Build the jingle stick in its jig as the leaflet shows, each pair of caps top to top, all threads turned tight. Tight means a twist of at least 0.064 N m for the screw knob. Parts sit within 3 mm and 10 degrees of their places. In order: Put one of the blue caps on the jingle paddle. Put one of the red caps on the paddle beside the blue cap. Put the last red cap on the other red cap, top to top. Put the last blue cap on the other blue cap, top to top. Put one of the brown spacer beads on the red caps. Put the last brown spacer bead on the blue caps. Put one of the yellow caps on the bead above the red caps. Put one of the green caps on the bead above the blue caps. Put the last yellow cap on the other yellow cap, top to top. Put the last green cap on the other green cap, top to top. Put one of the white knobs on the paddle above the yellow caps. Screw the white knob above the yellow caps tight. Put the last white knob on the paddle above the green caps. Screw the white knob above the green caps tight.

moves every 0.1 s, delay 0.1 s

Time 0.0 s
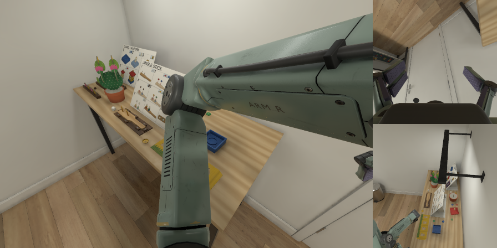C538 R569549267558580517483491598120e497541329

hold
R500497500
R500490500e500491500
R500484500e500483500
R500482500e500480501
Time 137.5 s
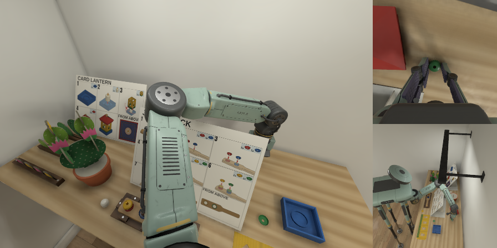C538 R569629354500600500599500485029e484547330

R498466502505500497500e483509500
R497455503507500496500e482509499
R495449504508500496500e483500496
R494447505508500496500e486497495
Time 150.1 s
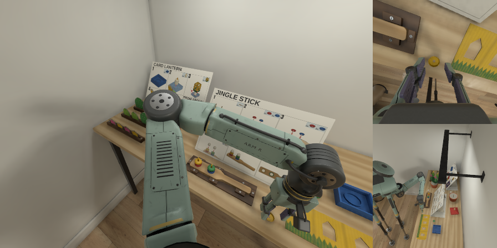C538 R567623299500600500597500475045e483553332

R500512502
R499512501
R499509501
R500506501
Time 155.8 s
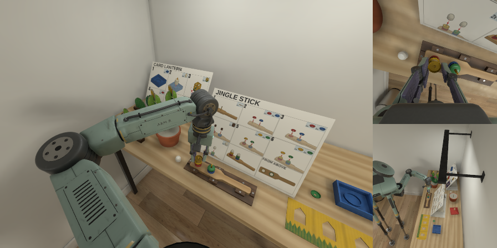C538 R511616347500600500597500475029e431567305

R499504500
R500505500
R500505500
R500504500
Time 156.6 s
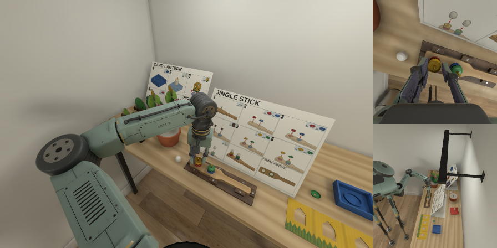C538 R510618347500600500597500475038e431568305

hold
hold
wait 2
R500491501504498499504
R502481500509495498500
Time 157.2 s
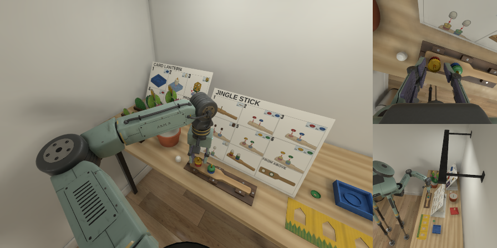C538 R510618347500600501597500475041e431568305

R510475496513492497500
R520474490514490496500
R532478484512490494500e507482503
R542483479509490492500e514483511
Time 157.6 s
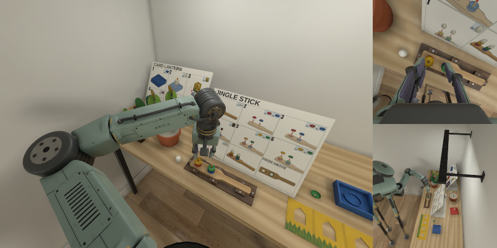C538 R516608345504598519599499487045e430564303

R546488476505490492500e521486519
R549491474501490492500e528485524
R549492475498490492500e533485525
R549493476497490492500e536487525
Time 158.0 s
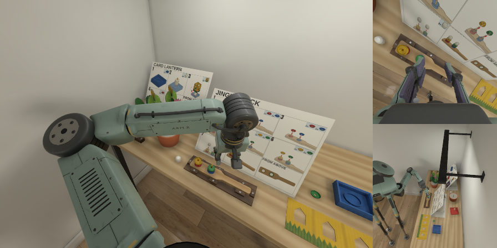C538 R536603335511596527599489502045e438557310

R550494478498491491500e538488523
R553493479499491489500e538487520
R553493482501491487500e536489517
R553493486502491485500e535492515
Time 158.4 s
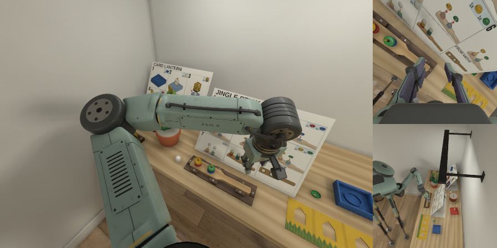C538 R558599326520594527596476516045e454550320

R553493489502491484500e535494514
R555492490500491484500e537496514
R554492493497492488500e543500514
R555494495494492492500e552514519
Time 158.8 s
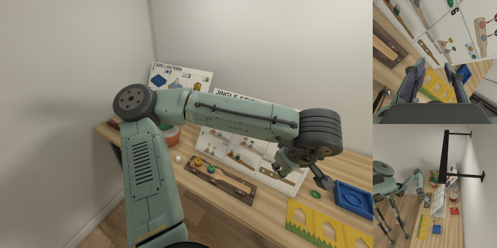C538 R583596321536588532584455529045e475547328

R555498497490491497500
R555505497487491501500
R550515497487491506500
R544526497487490508500
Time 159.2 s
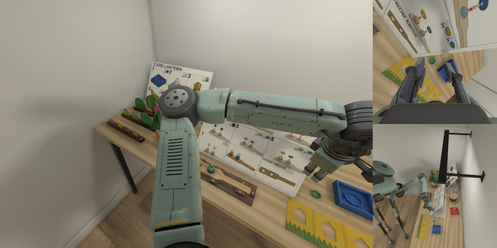C538 R606598320531593521580462547045e501551333

R534538498488490510500
R524545499489490511500e543519498
R512543500490489511500e533517497
R505537499491489512500e528514496
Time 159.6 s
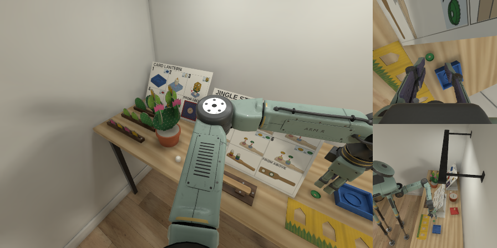C538 R617613319516598510576481562045e517557333

R501526500492492511500e522506495
R500516500494494509500e516501495
R499508500497496505500e509500497
Re502503500
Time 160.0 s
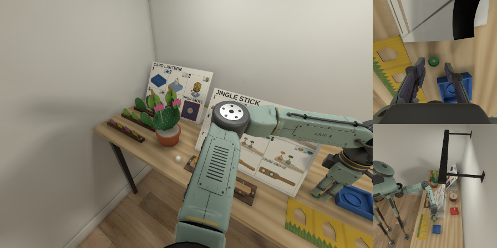C538 R617623319501600500570500571045e527560331

R500501500500500500500
hold
R500500501
hold
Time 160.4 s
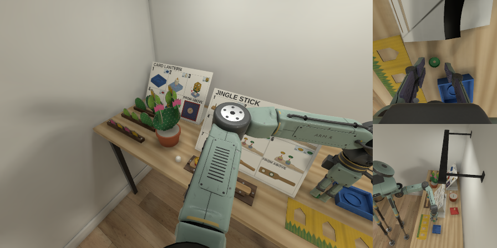C538 R617623319500600500570500572045e528561331

hold
hold
R500505499
R500510499500500500496
R500513500
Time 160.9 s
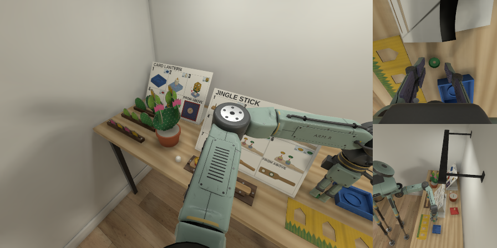C538 R617625319500600500570500572045e528562331

R500512500
R499509500
R500506500
hold
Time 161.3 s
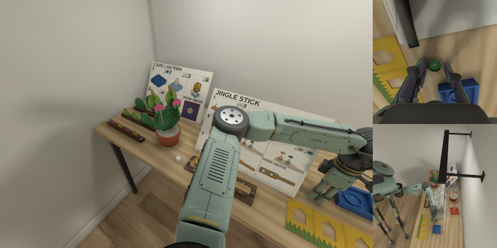C538 R617629319500600500570500572041e528564332

R500501500
R500500500500500500482
hold
R500500500
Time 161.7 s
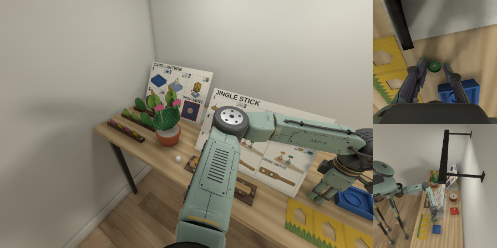C538 R617629319500600500570500572035e528565332

hold
hold
hold
R500498500500500499500
R500490500502501496490e492491501
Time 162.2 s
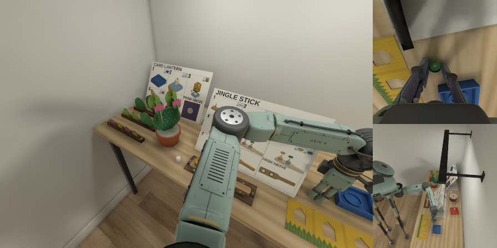C538 R617629319500600500570500572030e528565332

R500480501505503492500e485485502
R497466501508505488500e476480503
R493456500509505486500e468477503
R486452500510505486500e460474502
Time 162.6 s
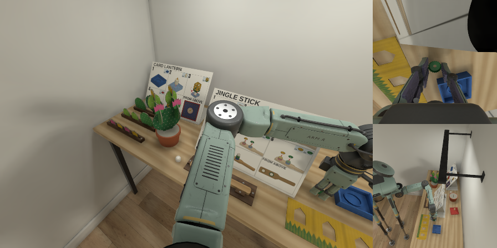C538 R617621319511599507572488568029e521559333

R478453500511506486500e453475500
R467460500512506487500
R459470500513505488500
R453480501512504491500
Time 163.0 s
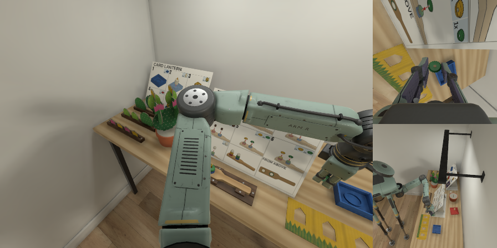C538 R607602319532592521572462558029e502549333

R449489501510504496500e441495491
R446495502507504503500e447495488
R446497503503504509500e456497487
R445498507498504514500e462500487
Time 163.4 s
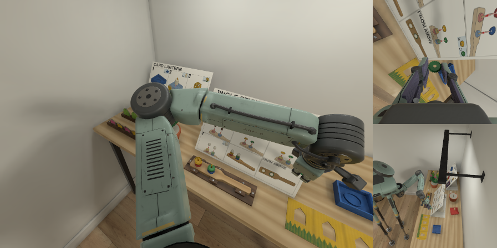C538 R586596319540586533572448546029e477547329

R445498510495504517500e466501487
R447497513494504516500e469503487
R448496516495504514500e468505486
R448496520497505512500
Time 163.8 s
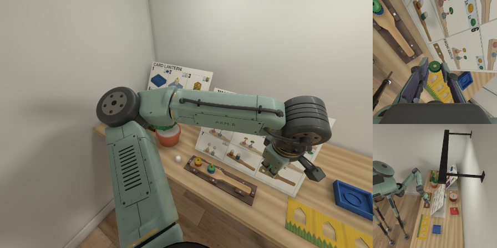C538 R564594322524593527583466543029e461547323

R449497522499505510500
R451499524500505508500
R452503525500505507500
R455512524498505507500e473516482
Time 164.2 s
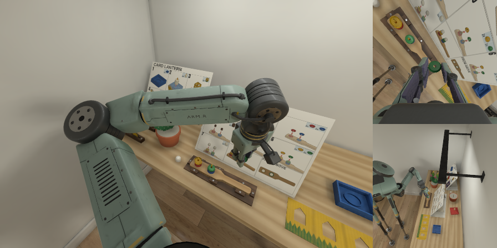C538 R539593332512596524591480536029e442555313

R460522521495505508500e480517487
R472531514490505507500e490518496
R482535509487505506500
R491530504487505505500
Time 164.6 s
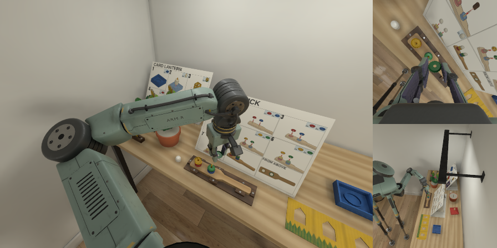C538 R526601338505599516594490531029e436560309

R497522501489504504500
R500513499494502503500
R500509500
R500505500500500500500
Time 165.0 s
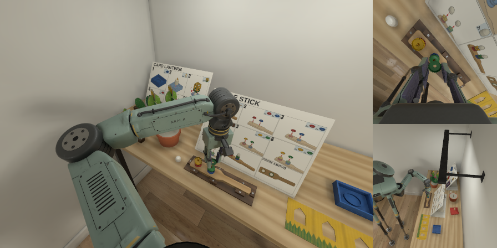C538 R523611339500600500596500527029e438566312

R500503500
hold
hold
hold
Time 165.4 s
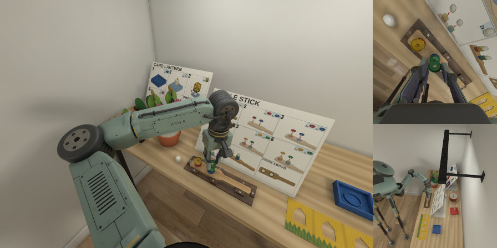C538 R523613339500600500596500527029e438567312

R500500500
R499502500
R499503500
R499505500
R499505500
R500506500
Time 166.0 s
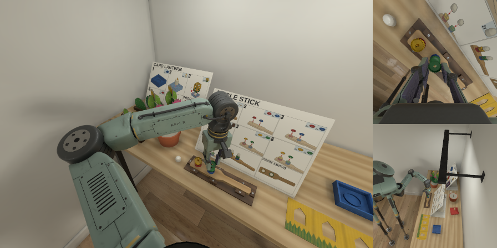C538 R523614339500600500596500527029e438567312

R500506500
R500506500
R500505500
R500500500
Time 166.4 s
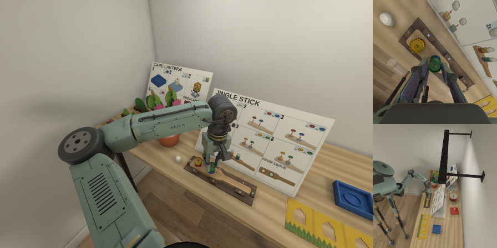C538 R523616339500600500596500527029e438569312

hold
hold
hold
hold
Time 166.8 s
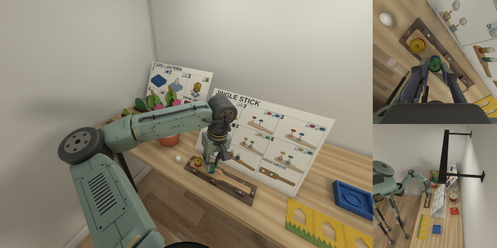C538 R523616339500600500596500527029e438569312

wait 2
R500500501
R501501501
R501503501
R500504500
R500504500
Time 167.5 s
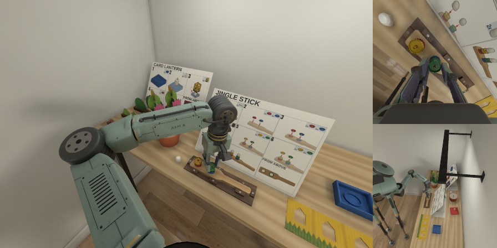C538 R523617340500600500596500527029e438569312

R500504500
R500504500
R500502500500500500512
hold
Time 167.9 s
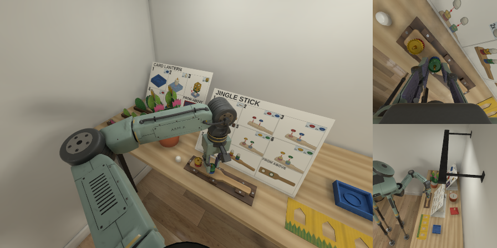C538 R523619340500600500596500527030e438570312

hold
hold
hold
hold
R500491500500493500500
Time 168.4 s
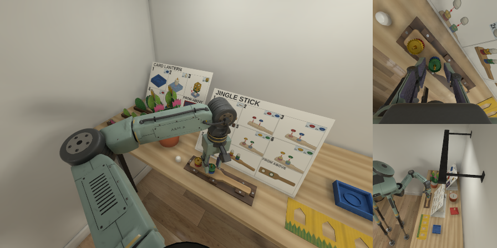C538 R523618340500600500596500527042e438570312

R498482501500486500500
R492477504500483500497
R484478508500483500497
R472484514500483500500e485487482
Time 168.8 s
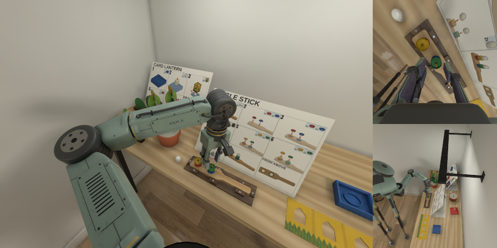C538 R520610341500600500588500548039e436565310

R461492520500483500500e480479473
R455499522500483500500e479484471
R453504523500483500500e481496475
R456513523500484500500e484507481
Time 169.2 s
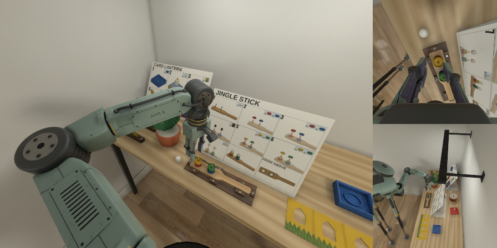C538 R504608349500600500575500566039e430560302

R462521520500484501500e487509485
R473526514500483501500
R484526508500483500500
R493521504501484500500
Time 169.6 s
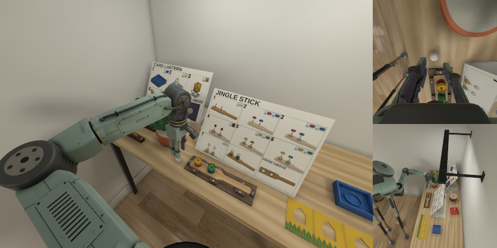C538 R489619356500600499554500584039e424565294

R497514501501485501500
R500507500500490501500
R501503500500496500500
R501501500
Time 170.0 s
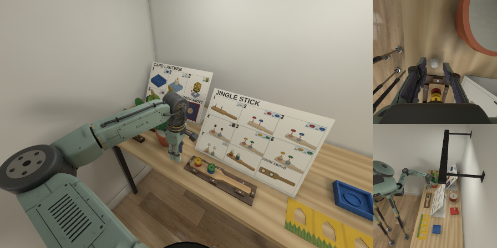C538 R488623356500600500541500591039e423566294

hold
hold
R500504499
R501509499500500500497
R501513499
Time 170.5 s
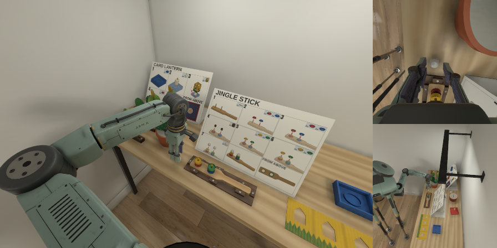C538 R489623356500600500541500591039e423567294

R501513500
R500509500
R500505500
hold
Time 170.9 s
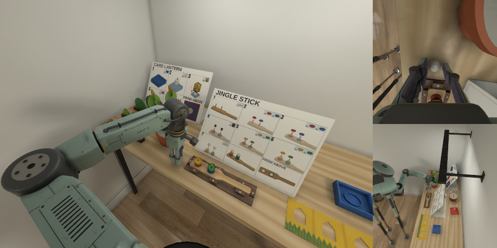C538 R489628356500600500541500591036e423569294

hold
R500500500500500500482
hold
hold
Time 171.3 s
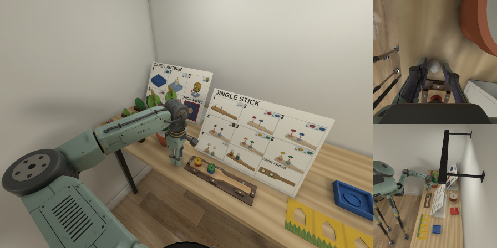C538 R489629356500600500541500591034e423570294

hold
hold
hold
R500498500
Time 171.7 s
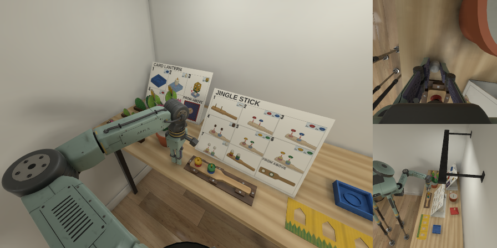C538 R489629356500600500541500591023e423570294

R501490499500501500492e501493500
R504481498500503500500e502486500
R513470494500504500500
R523463490500505500500
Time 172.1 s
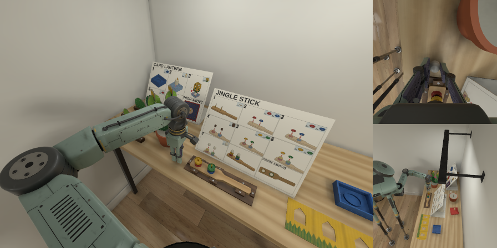C538 R490625356500600500543500590023e423567294

R531463487500506500500
R535469486499506500500
R533479486499506500500e515485515
R528490488499506500500e513490513
